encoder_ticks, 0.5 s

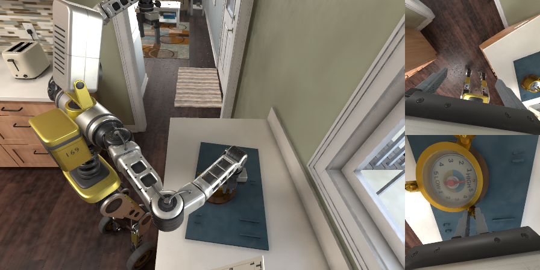R joints 90 103 -92 103 -90 89 -43, 292 -536 98, 0 0 -100, 69 -73 0, 13. L joints 141 6 -132 35 -35 115 -158, 487 154 465, 0 0 -100, 0 -100 0, 110. Torso joints 459. Base. Camera -151 -737 846, 56 45 -69, 67 -74 6
3076,3216,1006,3219,1020,3061,1558,13,3654,2115,542,2447,1652,3358,250,110,459,0,0,2048

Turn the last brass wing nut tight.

3087,3217,996,3218,1020,3061,2240,7,3656,2116,538,2452,1655,3355,250,110,460,0,0,2048
